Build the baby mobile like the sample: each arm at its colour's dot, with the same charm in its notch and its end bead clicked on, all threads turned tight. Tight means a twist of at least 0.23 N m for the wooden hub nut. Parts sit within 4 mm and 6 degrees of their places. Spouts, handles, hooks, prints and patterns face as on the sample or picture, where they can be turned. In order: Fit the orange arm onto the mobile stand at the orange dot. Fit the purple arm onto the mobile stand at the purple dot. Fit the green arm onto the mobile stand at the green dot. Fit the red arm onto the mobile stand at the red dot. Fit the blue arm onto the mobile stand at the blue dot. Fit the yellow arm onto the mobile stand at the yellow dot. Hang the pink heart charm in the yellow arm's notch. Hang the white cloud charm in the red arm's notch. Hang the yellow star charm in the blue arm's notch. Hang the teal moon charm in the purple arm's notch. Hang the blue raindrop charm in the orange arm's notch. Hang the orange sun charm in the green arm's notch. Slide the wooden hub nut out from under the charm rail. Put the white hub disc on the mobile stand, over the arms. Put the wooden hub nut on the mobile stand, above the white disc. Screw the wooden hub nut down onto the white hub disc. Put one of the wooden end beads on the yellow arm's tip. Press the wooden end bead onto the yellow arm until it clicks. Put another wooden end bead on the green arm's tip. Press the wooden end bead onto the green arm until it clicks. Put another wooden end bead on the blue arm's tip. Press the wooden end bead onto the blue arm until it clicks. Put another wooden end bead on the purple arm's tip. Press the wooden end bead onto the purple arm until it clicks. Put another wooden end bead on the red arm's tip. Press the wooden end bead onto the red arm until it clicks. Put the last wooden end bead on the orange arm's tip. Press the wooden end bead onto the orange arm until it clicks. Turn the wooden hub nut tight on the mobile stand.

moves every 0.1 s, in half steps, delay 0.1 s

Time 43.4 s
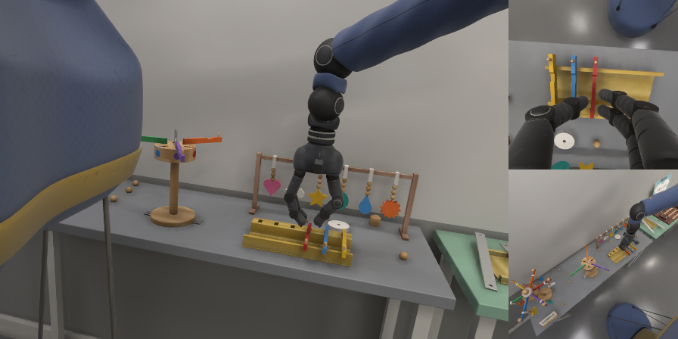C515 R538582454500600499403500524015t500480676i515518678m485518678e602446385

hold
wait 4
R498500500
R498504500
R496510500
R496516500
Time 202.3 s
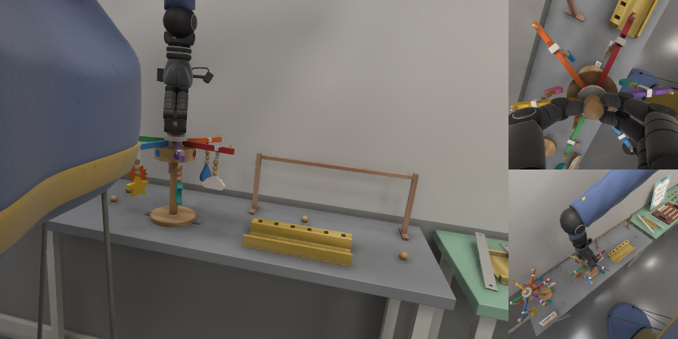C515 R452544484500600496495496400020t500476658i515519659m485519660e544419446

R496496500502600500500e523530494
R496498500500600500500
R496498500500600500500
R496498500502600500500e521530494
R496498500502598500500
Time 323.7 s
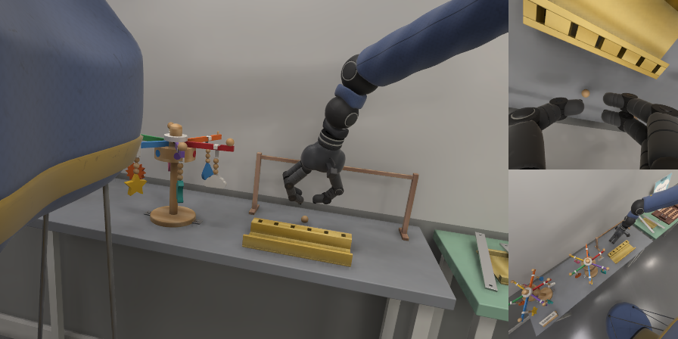C515 R542586489489594533401487503027t500474659i515524660m485524660e604455380

R504530520506532501500
R499518514504516500500
R497512506
R496506504
R496502502
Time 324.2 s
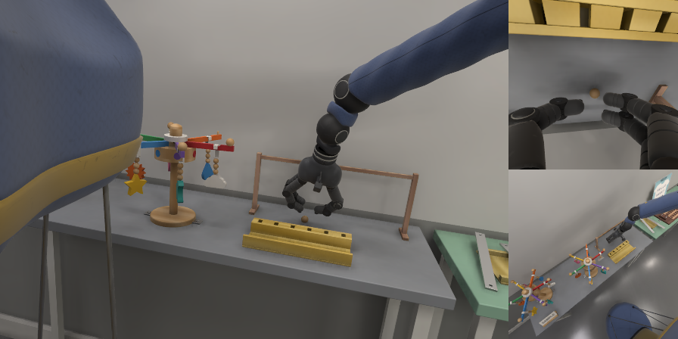C515 R544593494496592538404486523027t500474659i515524660m485524660e603459383

hold
hold
hold
R496502502
R496506504
R495514506
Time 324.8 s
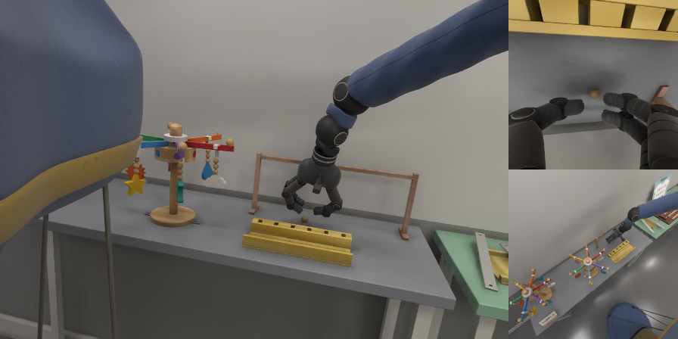C515 R543594494495592538404486523027t500474659i515524660m485524660e602460384

R495518508
R495522510e490512517
R497522510t500506500i500496500m500495500e490510517
R497516508i500495500
R496510504i500495500m500495500
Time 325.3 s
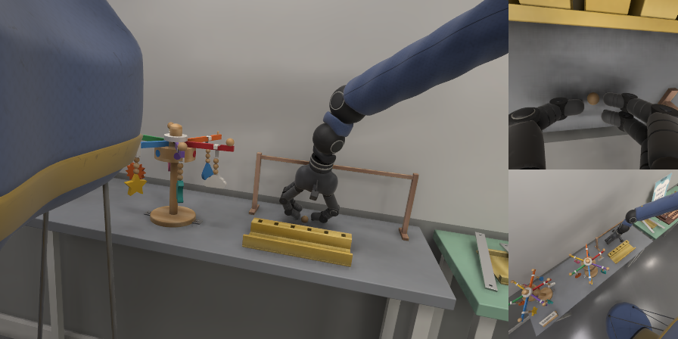C515 R543600497496592538404486523022t500477659i515522660m485522660e600463388

R496502500t500503500i500495500m500495500
Rt500502500i500495500m500495500
Rt500503500m500495500
Rt500498499i500501500m500495499
Ri500501500m500495499
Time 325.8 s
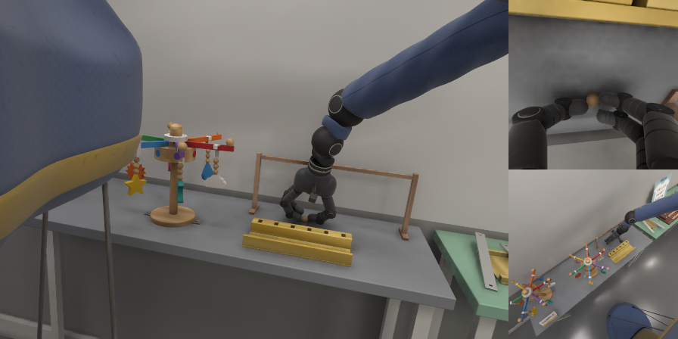C515 R542600498495592538404486523012t500481659i515517660m485515660e600463388

Rm500495500
Rm500495500
Rm500496501
Rt500503499i500499500m500500499
Rt500504499i500498500m500500499
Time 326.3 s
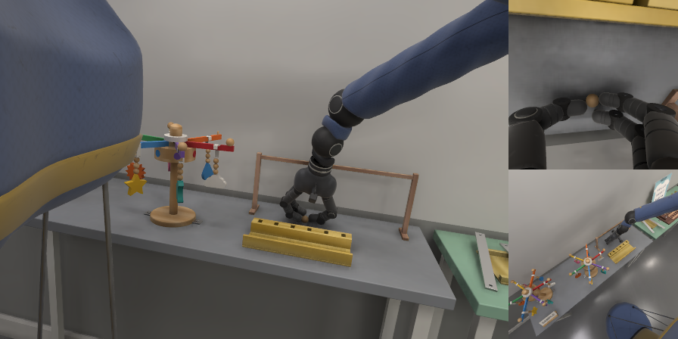C515 R542600498495592538404486523011t500479658i515518659m485508660e600463388

hold
hold
R498498496t500502500
R499496494
R497494490
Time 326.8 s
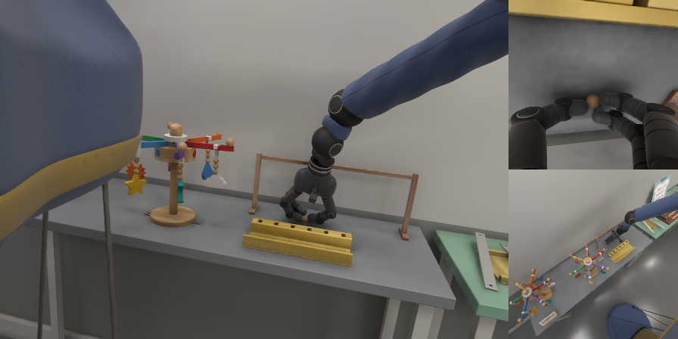C515 R542600497495592538404486523009t500482658i515518659m485508659e600463388

R496492482i500497500
R494492475i500497499
R492496473
R492500473
R496502482
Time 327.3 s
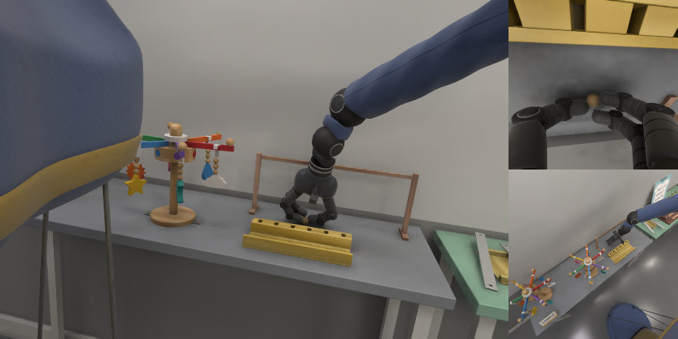C515 R541600492496592538404486523008t500482658i515517660m485508659e602463384

R497502490
hold
R496500496i500498500
Rt500501500i500499500
R498500498t500499500i500501500m500501500
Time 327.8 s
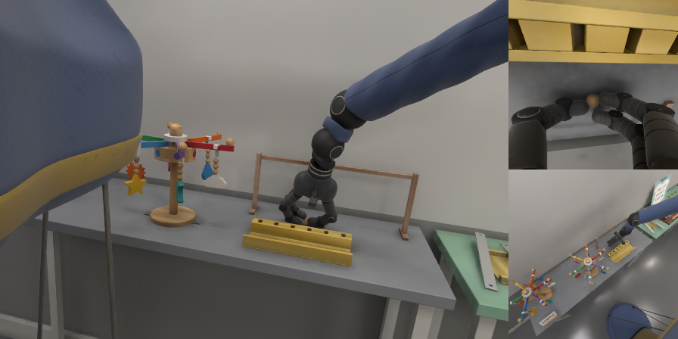C515 R541600490495592538404486523008t500482658i515517659m485508659e603463383

Rt500498500i500503500m500503500
Rt500496500i500504501m500504500
Rt500495500i500505501m500505500
Rt500491500i500510501m500513500
Rt500491501i500510502m500512501
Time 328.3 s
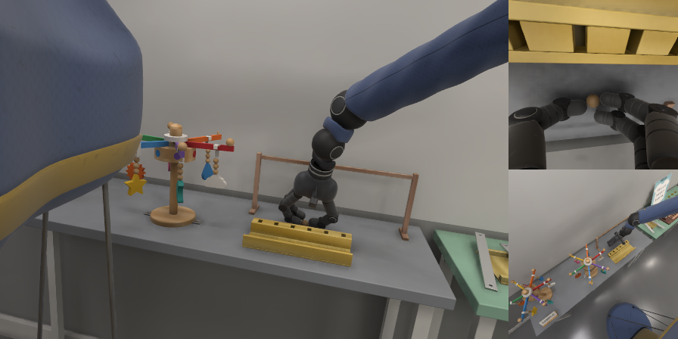C515 R541601490495592538404486523019t500477658i515522659m485515659e603463383

Rt500492502i500509502
Rt500495502i500506501
hold
hold
Rt500502501i500496500
Ri500495500
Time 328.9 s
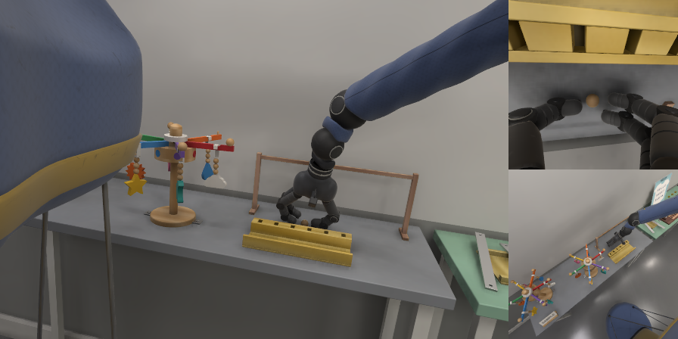C515 R541600490496592538404486523033t500472658i515531660m485524660e602463383

Rt500502501i500495500
Rt500500501i500500499e502512496
R496496496t500501499i500499499m500498499
R497488494
R499478494496500500500t500501500
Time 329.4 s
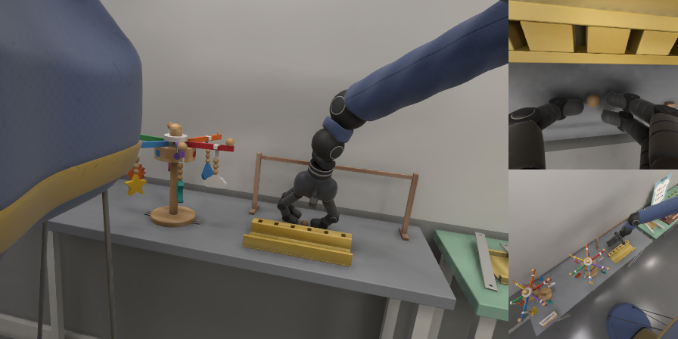C515 R541600489496592538404486523028t500474658i515527659m485523660e603464382

R499474492488500497500
R497472492478498494500t500500502i500498501m500502501
R495474494470498493500t500500501i500499500m500501500
R496480498468500493500i500498501m500502501
R496486500470500493500
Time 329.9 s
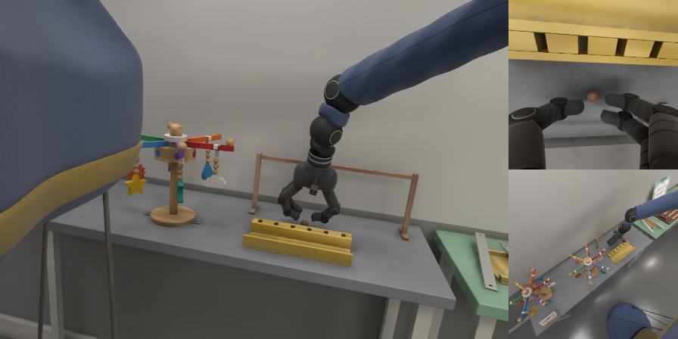C515 R541595487498597523403493524027t500475659i515526660m485523660e599459392

R496490498476500496500
R496490498484500497500
R498494498490500497500
R498496498494500497500
hold
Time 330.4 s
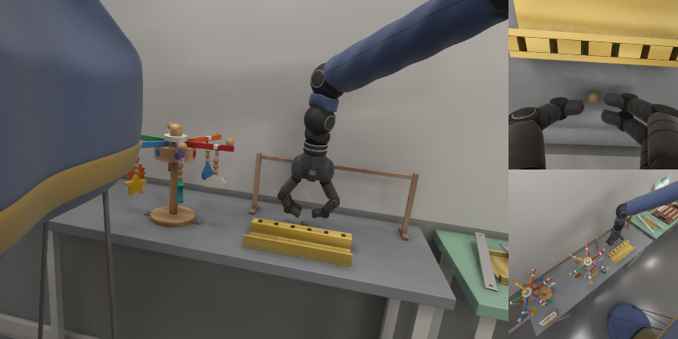C515 R541593487501600508403499524027t500475659i515524660m485524660e594457401

hold
hold
R498502500
R498506498e495500508
R498514498e493508509
